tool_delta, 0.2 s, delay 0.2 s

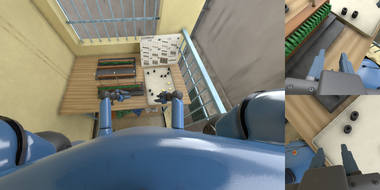R 129 773 346, -50 83 26, 47 0 88, 38. L -127 754 371, 60 71 37, 53 0 -85, 35. Base. Camera 849, 0 90 44, 100 0 0

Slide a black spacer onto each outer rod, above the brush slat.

R431552461487513516500 L561536573499501502500 B500500500
